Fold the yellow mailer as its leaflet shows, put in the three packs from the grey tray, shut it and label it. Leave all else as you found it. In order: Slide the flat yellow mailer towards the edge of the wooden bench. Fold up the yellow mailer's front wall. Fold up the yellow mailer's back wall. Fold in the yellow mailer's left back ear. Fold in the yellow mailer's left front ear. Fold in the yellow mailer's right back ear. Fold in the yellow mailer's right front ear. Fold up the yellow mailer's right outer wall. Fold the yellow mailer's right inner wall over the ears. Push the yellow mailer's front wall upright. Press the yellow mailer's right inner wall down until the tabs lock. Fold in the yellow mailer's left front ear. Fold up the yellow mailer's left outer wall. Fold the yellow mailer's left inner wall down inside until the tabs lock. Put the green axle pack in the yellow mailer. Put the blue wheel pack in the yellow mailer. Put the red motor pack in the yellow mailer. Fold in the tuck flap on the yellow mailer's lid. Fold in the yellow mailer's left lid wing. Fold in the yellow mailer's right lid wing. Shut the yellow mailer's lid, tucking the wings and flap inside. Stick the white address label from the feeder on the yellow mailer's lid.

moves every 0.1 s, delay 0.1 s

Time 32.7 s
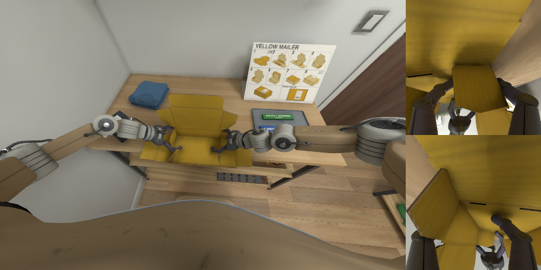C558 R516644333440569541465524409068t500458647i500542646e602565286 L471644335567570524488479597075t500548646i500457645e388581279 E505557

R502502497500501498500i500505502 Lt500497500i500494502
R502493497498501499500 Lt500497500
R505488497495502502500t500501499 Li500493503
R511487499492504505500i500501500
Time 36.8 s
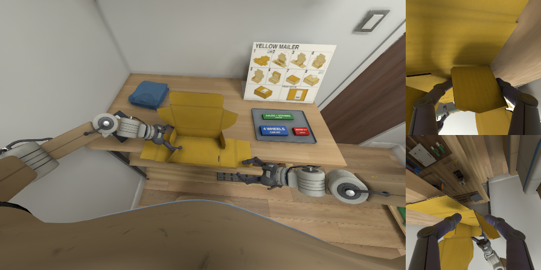C558 R539643297436566541446500416044t500469646i500529647e629566256 L470643336567571523489479597076t500547646i500454647e388581280 E505557

R483498514
R499490525 Li500486500
R502486533499499499500e496483522
R495487534499497498500
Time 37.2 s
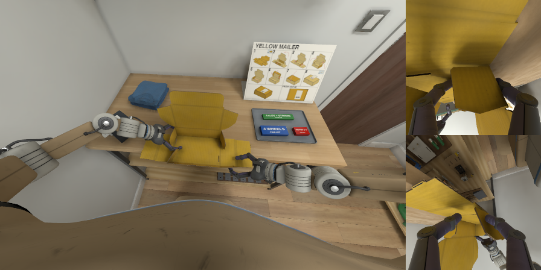C558 R535641306437565543443500418045t500469646i500531647e625566262 L470643336567571523488479597076t500547646i500454647e388581280 E505557

R484491533499494497500
R476494530498490497500
R471497522498488497500i500498499
R471499515499487497500i500498499 Li500487500
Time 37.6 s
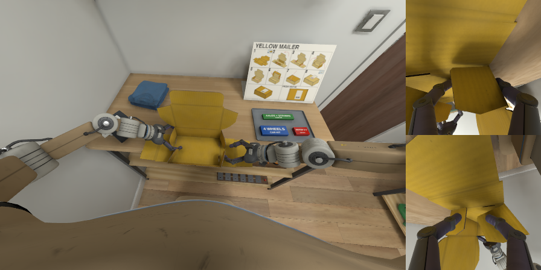C558 R526639318435568534454500411044t500469646i500530647e617562275 L470643336567571523488479597077t500547646i500453647e388581279 E505557

R477501507500486499500
R483501505500485501500
R487501503501486502500
R488501503501487502500i500501501
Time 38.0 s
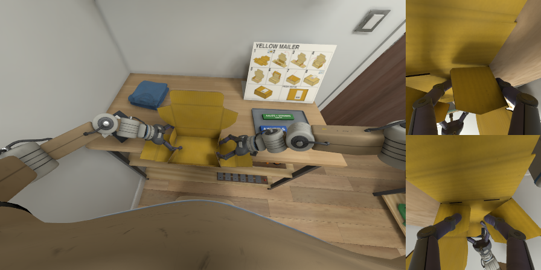C558 R519640320430568520472500404043t500469646i500529646e609562282 L470643336567571523488479597077t500547646i500453646e388581279 E505557

R486500502501491502500
R487499501
R491499499 Li500488500
Ri500501500 Lt500497500
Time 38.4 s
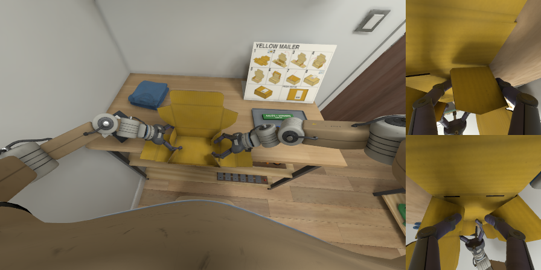C558 R514640321427567515480500402043t500469646i500529647e605562284 L470643336567571523488479597077t500547646i500453646e388581279 E505557

hold
hold
R527494495t500487500i500514500e519490492
R550489487501502502500t500484500i500517500e540487477
R548489468505509509500t500487500e553500454
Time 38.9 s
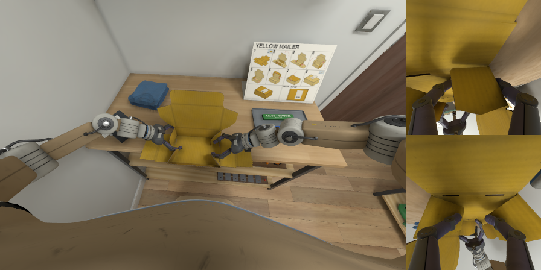C558 R520639320427567516480501402054t500464646i500534647e613559280 L471643335567570523488479597077t500546646i500453646e389581279 E505557

R528494449509516516500t500497500i500505500e548520438 Lt500498500
R513497440511521520500i500499500e534533431 Li500489501
R506498437512523522500t500502500e518541431
R502500438512523522500
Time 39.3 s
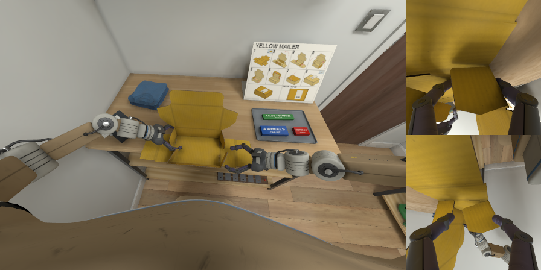C558 R530636301421547540458505410070t500456646i500543647e627570254 L470643336567571523488479597076t500547646i500454646e388581279 E505557

R502507443512522520500
R499527463510518515500
R494546486507511510500
R492545517503505505500 Lt500497500
